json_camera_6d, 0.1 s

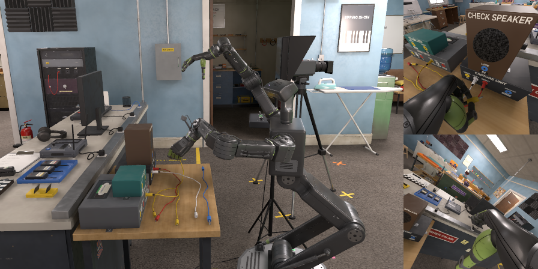R -45 -329 1862, -33 89 31, -93 -37 8, 96, tips 15 -12 123, 21 106 124, 4 106 125, -13 107 122, -28 104 102. L -141 118 1753, -29 68 67, 69 -34 64, 0, tips 18 -35 106, 18 -56 108, 7 -45 62, -10 -43 56, -22 -42 51. Base. Camera 1516, -1 -96 -26
{"right": {"position": [-0.045, -0.329, 1.862], "rotation": [-0.187, 0.261, -0.947, -0.926, -0.368, 0.081], "gripper": 0.096, "thumb": [0.015, -0.012, 0.123], "index": [0.021, 0.106, 0.124], "middle": [0.004, 0.106, 0.125], "ring": [-0.013, 0.107, 0.122], "little": [-0.028, 0.104, 0.102]}, "left": {"position": [-0.141, 0.118, 1.753], "rotation": [-0.665, -0.648, 0.371, 0.687, -0.338, 0.643], "gripper": 0.000, "thumb": [0.018, -0.035, 0.106], "index": [0.018, -0.056, 0.108], "middle": [0.007, -0.045, 0.062], "ring": [-0.010, -0.043, 0.056], "little": [-0.022, -0.042, 0.051]}, "base": [0.000, 0.000, 0.000]}

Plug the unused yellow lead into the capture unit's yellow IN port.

{"right": {"position": [-0.045, -0.329, 1.862], "rotation": [-0.187, 0.260, -0.947, -0.926, -0.368, 0.082], "gripper": 0.096, "thumb": [0.015, -0.012, 0.123], "index": [0.021, 0.106, 0.124], "middle": [0.004, 0.106, 0.125], "ring": [-0.013, 0.107, 0.122], "little": [-0.028, 0.104, 0.102]}, "left": {"position": [-0.149, 0.125, 1.729], "rotation": [-0.755, -0.603, 0.257, 0.563, -0.396, 0.726], "gripper": 0.000, "thumb": [0.019, -0.050, 0.098], "index": [0.022, -0.041, 0.099], "middle": [0.007, -0.045, 0.063], "ring": [-0.011, -0.043, 0.055], "little": [-0.021, -0.042, 0.051]}, "base": [0.000, 0.000, 0.000]}
